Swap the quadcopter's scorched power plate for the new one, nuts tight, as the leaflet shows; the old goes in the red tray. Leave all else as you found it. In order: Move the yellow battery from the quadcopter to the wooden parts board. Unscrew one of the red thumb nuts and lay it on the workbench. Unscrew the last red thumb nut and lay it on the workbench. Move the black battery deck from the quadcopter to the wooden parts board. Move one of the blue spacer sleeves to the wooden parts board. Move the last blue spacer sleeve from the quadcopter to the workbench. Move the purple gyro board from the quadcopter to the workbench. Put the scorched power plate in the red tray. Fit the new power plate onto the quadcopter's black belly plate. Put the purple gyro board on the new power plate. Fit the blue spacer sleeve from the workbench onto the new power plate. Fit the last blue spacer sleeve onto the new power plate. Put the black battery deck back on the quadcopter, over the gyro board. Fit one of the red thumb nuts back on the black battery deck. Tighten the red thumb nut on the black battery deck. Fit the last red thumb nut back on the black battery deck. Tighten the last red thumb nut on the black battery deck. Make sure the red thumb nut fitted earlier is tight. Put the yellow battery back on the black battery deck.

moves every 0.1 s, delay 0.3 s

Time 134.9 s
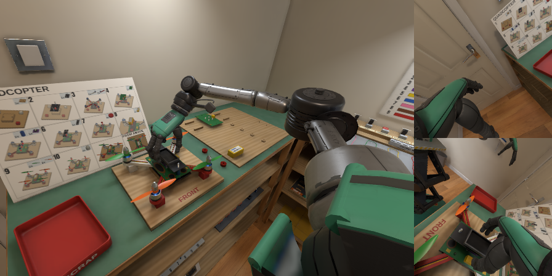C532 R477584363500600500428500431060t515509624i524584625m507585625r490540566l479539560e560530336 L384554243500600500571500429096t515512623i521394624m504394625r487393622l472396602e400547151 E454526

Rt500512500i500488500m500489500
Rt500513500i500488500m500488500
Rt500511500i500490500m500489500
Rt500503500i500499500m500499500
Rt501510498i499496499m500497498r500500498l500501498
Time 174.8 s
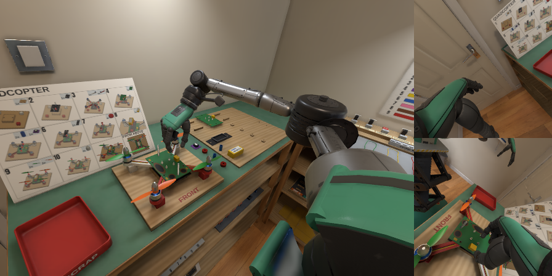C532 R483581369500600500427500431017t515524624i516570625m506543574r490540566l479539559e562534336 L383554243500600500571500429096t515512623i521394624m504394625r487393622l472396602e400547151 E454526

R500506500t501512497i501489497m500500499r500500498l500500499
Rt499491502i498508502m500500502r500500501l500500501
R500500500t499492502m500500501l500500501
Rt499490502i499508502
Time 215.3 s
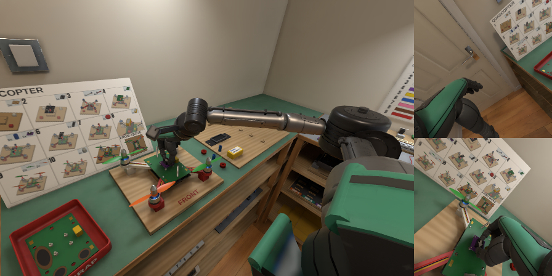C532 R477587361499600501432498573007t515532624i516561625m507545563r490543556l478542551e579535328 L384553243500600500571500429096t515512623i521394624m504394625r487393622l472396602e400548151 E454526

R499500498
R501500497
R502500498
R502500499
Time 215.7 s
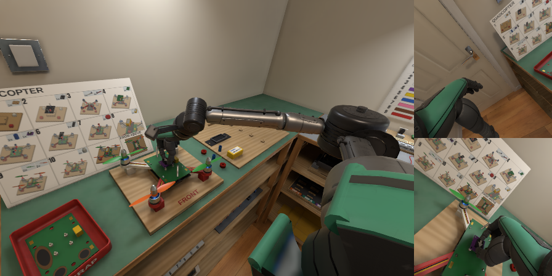C532 R476587361499600502432498573007t515532624i516561625m507545563r490543556l478542551e578535329 L384554243500600500571500429096t515512623i521394624m504394625r487393622l472396602e400548151 E454526

R502500500
R502500501
R501500502
R500500502
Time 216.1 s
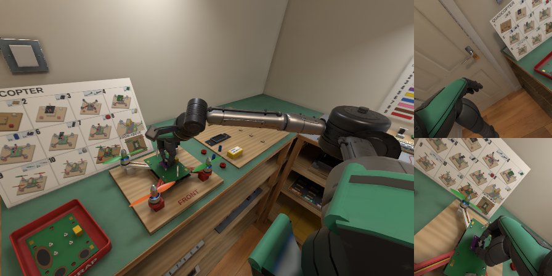C532 R477587360498600502432498573007t515532624i516561625m507545563r490543556l478542551e579535328 L384554243500600500571500429096t515512623i521394624m504394625r487393622l472396602e400548151 E454526

R499500501t502512497
R499501499
R499502499
R499503499
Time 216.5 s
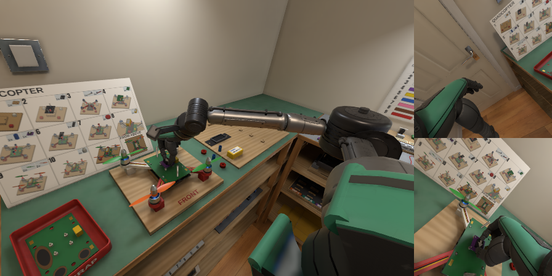C532 R477587361499600502432498573007t515532624i516561625m507545563r490543556l478542551e579535328 L384554243500600500571500429096t515512623i521394624m504394625r487393622l472396602e400548151 E454526

hold
hold
hold
Rt501506498i500494498
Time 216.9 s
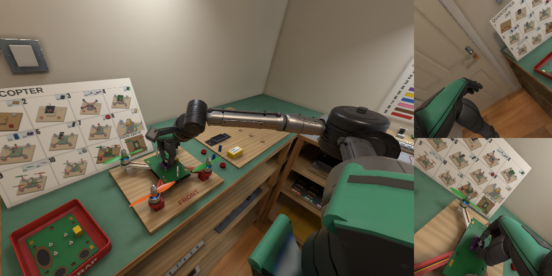C532 R477588360499600502432498573007t516531624i516561625m507545563r490543556l478542551e579535328 L384554243500600500571500429096t515512623i521394624m504394625r487393622l472396602e400548151 E454526

Rt501500500i500499500
Rt500499500i500501500
Rt500499500i500502500
Rt500498500i500502500
Rt500497500i500503500
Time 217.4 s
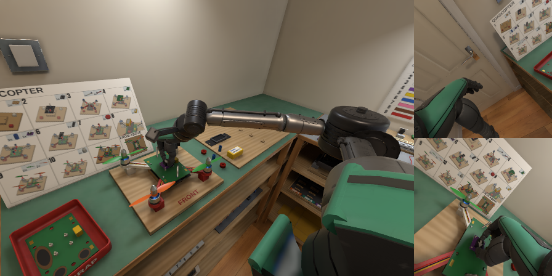C532 R477588360499600502432498573008t516531624i515562625m507545563r490543556l478542551e579535328 L384554243500600500571500429096t515512623i521394624m504394625r487393622l472396602e400548151 E454526

Rt500492500i500508500m500498503r500499502l501498502
Rm500500506r500498506l500499503
Rm500500506r500500505l501498505
Rt499498500m499500506r500499503l500499503
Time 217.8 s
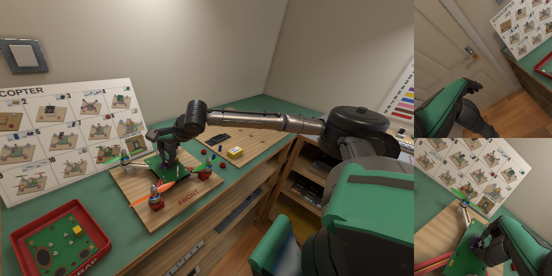C532 R477588360499600502432498573011t516528624i516565626m507545563r490543556l478542551e579535328 L384554243500600500571500429096t515512623i521394624m504394625r487393622l472396602e400548151 E454526

Rm499499505r500500502
Rm500499504r500500502l500500502
R501499500i499500500m500500502r500500502
Rm500500501r500500502
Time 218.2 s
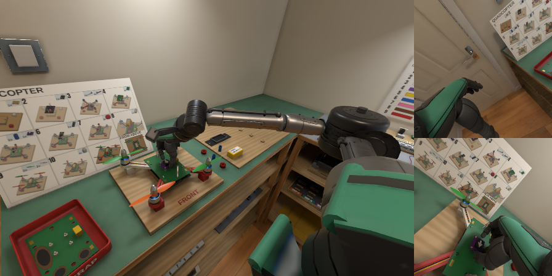C532 R477588360499600502432498573021t515522624i516572625m507544570r490541561l478540556e579535328 L384554243500600500571500429096t515512623i521394624m504394625r487393622l472396602e400548151 E454526

R500493500r500500502l500500501
R500485500r500500502
R502475502l501500501
R507466504r500499501
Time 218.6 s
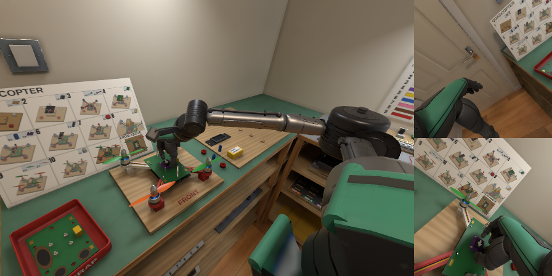C532 R477588360499600502432498573022t515521624i515572626m506543574r490541564l478540558e579535328 L384554243500600500571500429096t515512623i521394624m504394625r487393622l472396602e400548151 E454526

R511468508
R515481511l500499501
R514493510
hold
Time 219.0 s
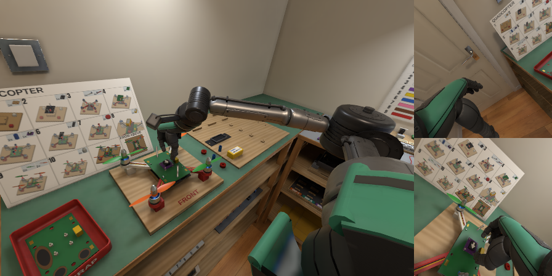C532 R478579361498600502432498573022t515521624i515572626m506543574r490541566l479540559e580534327 L384554243500600500571500429096t515512623i521394624m504394625r487393622l472396602e400548151 E454526

hold
hold
hold
hold
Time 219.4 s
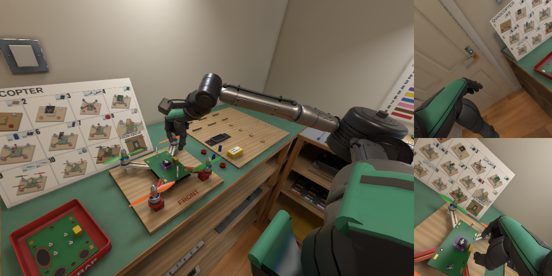C532 R483574364498600501432498573022t515521624i515572626m506543574r490540566l478539560e583535325 L384553243500600500570500429096t515512623i521394624m504394625r487393622l472396602e400548151 E454526

Rt500499500i500502500m500500501
Rt500492501i501510501m499501512
Rt500481502i502521502m499512533
Rt500472500i504525500m498540547
Rt500475497i507521497m500559537
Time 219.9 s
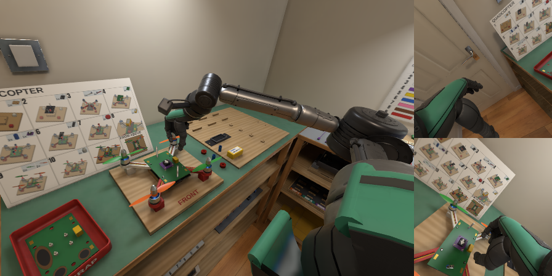C532 R483574364499600502432498573022t515521624i515573626m506543574r490540566l478539560e583535326 L384554243500600500571500429096t515512623i521394624m504394625r487393622l472396602e400548151 E454526

Ri506512497m501545517
Ri504506498m502528502
hold
hold
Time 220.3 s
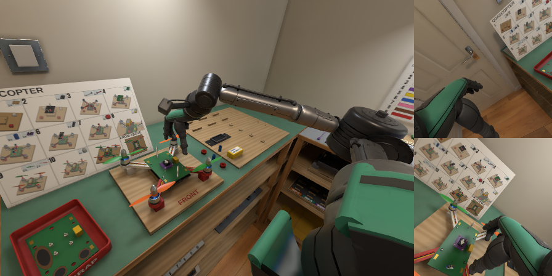C532 R483574364499600502432498573080t515494625i519600626m505579623r490540566l478539560e583535326 L384554243500600500571500429096t515512623i521394624m504394625r487393622l472396602e400548151 E454526

R507500505t500505502i501501500m500499500
R516500511t500512502i501496500m500492500
R527501519t500516501i501491500m500488500
R537501526500499500500t501511500i500490500m500488500
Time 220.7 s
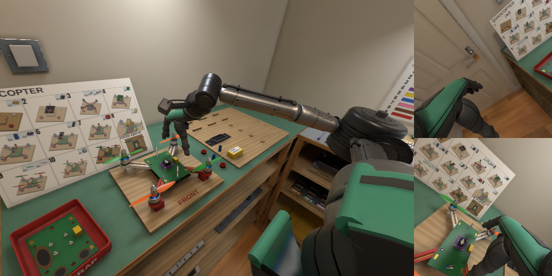C532 R483574364499600502432498573096t515488623i523602626m507606625r490540566l478539560e583535326 L384554243500600500571500429096t515512623i521394624m504394625r487393622l472396602e400548151 E454526

R544502531t501506500i500490499m500488500
R546504532499499499500i500490500m500488500e516511484
R545511532t500502498i500489500m500488500e513511486
R542519530t500508499i500488500m500488500e509509488
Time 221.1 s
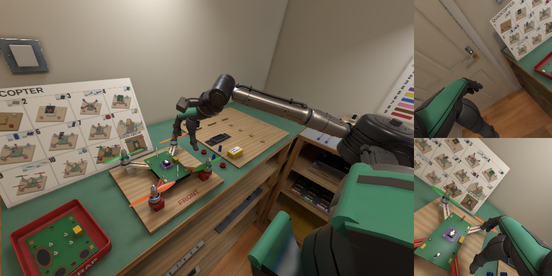C532 R493574372499600501432498573077t515502626i524593626m506595625r490540566l478539560e589537321 L384554243500600500570500429096t515512623i521394624m504394625r487393622l472396602e400548151 E454526

R532529523t500510500i500489500m500488500e507506491
R522537514t500511500i500495500m500495500e505505494
R512532507t500511500i500495500m500495500
R505520503t500499500i500498500m500499500
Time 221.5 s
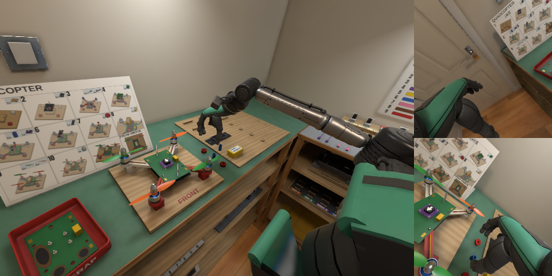C532 R513578385499600500431500572058t515507624i524580626m506580625r490540566l478539560e595541315 L384553242500600500570500429096t515512623i521394624m504394625r487393622l472396602e400547151 E454526

R501510502t500508499i499492499m500492499r500500499l501500499
R501506501t500501500i500499500m500499500r501500500l501500500
R501503500t500505500r500501500
Rt500509499i500498499m500498499r500500499
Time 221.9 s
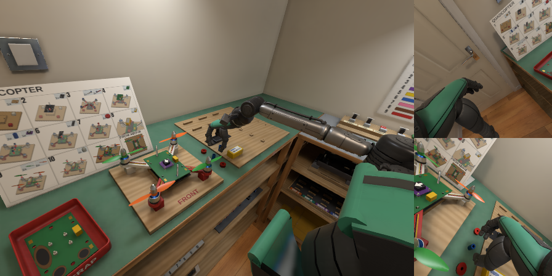C532 R519591389499600500431499572039t515518625i524572626m506572625r490540566l478539560e597542313 L384553243500600500570500429096t515512623i521394624m504394625r487393622l472396602e400547151 E454526

Rt500502500i500501500m500501500r499500500
R500500500
Rr500500501
R500500500
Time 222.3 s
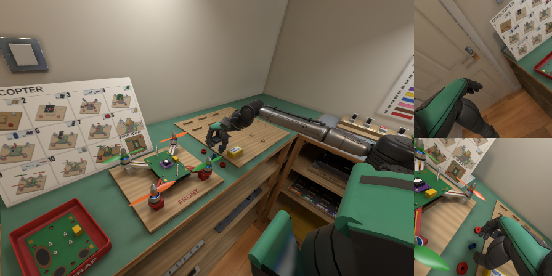C532 R519593389499600500431499572032t515523624i524570625m506570625r490540566l479539559e597542313 L384553243500600500570500429096t515512623i521394624m504394625r487393622l472396602e399548151 E454526

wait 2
R499504500500499499500
R498510499499499499500
R499516499
R499518500
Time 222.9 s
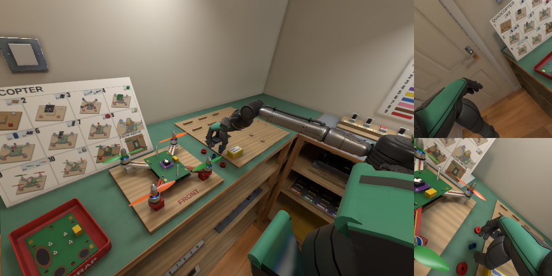C532 R519593389500600500431499572033t515523624i524571625m506571625r490540566l479539560e597542313 L384553243500600500570500429096t515512623i521394624m504394625r487393622l472396602e400548151 E454526

R500515500
R500509500
hold
R500502499
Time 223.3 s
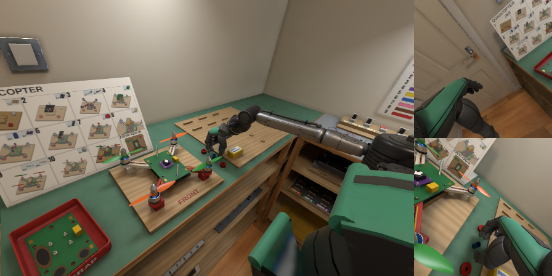C532 R518599389501600499430501572033t515523624i524571625m506571625r490540566l479539560e596542314 L384553243500600500570500429096t515512623i521394624m504394625r487393622l472396602e400548151 E454526

hold
hold
hold
Rt500505500i500495500m500495500
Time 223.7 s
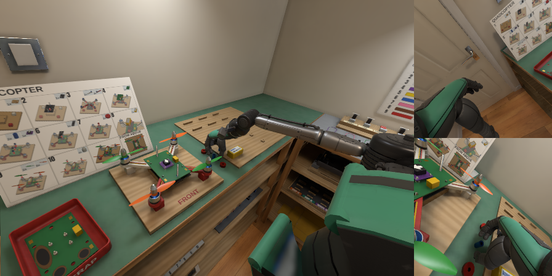C532 R518601389500600500430501572033t515523624i524571625m506571625r490540566l479539560e596542314 L384553243500600500570500429096t515512623i521394624m504394625r487393622l472396602e400548151 E454526

hold
Rt500505500i500495500m500495500
Rt500504500i500495500m500495500
Rt500504500i500495500m500495500
Rt500504500i500495500m500495500
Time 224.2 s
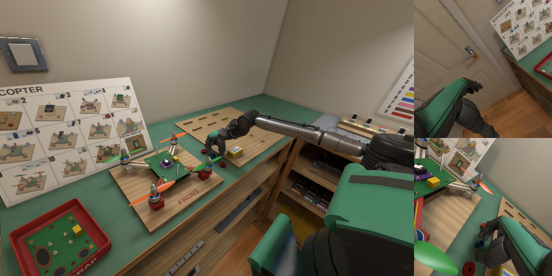C532 R518602389500600500430501572026t515526624i524567625m506567625r490540566l479539560e596542314 L384553243500600500570500429096t515512623i521394624m504394625r487393622l472396602e400548151 E454526

Rt500504500i500494500m500495500
Rt500504500i500495500m500495500
Rt499504500i500494500m500495500
Rt499504500i500494500m500495500
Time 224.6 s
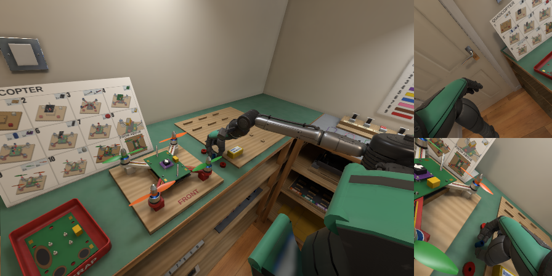C532 R518602389500600500430501572015t515531624i524561626m506561625r490540566l479539560e596542314 L384553243500600500570500429096t515512623i521394624m504394625r487393622l472396602e400548151 E454526

Rt499500500i500494500m500499500
Rt501506498i499497498m500497498r500500499
Rt502513496i498496497m499495497r500500497l500500498
Rt502516495i498496497m499494497
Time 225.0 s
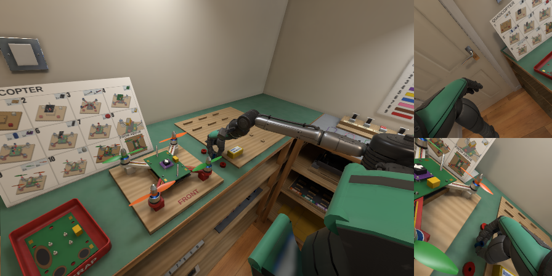C532 R518602389500600500430501572007t515534625i524555626m506556626r490540566l479539560e596542314 L384553243500600500570500429096t515512623i521394624m504394625r487393622l472396602e400548151 E454526

R500497500t501512496i499496498m500495498r500500497l501500497
R500493500t501510497i499495498r500500497
R500488500t501509497i499494498r500500497l501501497
R500483500r500500497
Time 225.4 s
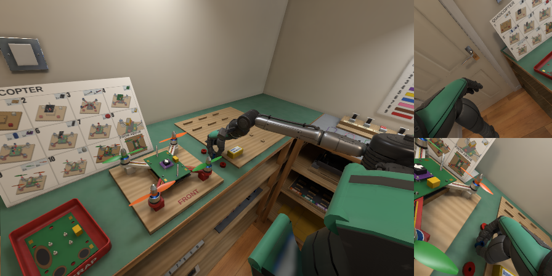C532 R518602389500600500430501572004t515536624i523555625m506556625r490540564l479539558e596542314 L384553243500600500570500429096t515512623i521394624m504394625r487393622l472396602e400548151 E454526

R500484500
Rr500501497l500500498
hold
hold
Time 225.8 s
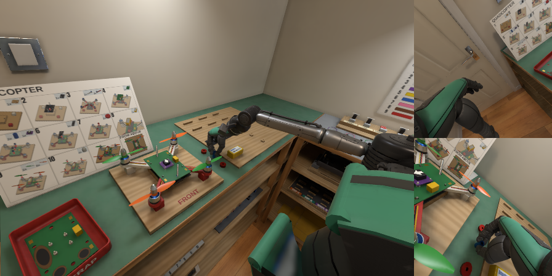C532 R518597389500600500430501572005t516536624i524555625m507556625r490540561l479540555e596542314 L384553243500600500570500429096t515512623i521394624m504394625r487393622l472396602e400548151 E454526

Rr500501498l500501498
R500498500
R500492500
R498485499i499495498r499501499l500501499
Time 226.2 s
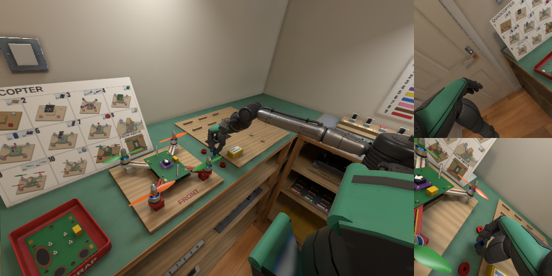C532 R518595389500600500430501572005t516536624i524555625m507556625r490541558l479540553e596542314 L384553243500600500570500429096t515512623i521394624m504394625r487393622l472396602e400548151 E454526

R492475497
R485468495
R474466491
R465469487501499500500
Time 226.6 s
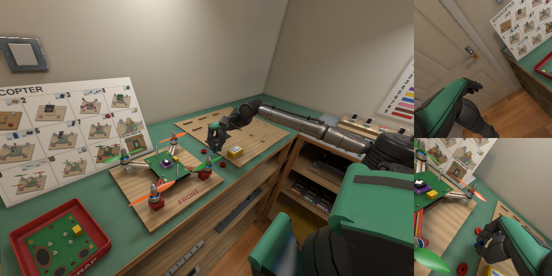C532 R518591389500600500430500572005t516536624i524555625m507556625r490542556l478541551e596542314 L384553243500600500570500429096t515512623i521394624m504394625r487393622l472396602e400548151 E454526

R458477484
R454484482t500511497m499494497r500501500
R452489482
R451490482501500500500e473486520
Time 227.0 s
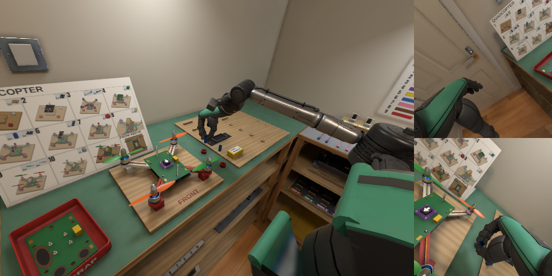C532 R506577385500600501430500571004t516536624i524555625m507556625r490542556l478542551e592539318 L384553243500600500571500429096t515512623i521394624m504394625r487393622l472396602e400548151 E454526

R452491482e471483518 Le501497498
R453490481501499500500
R457494483501499500500
R462497486
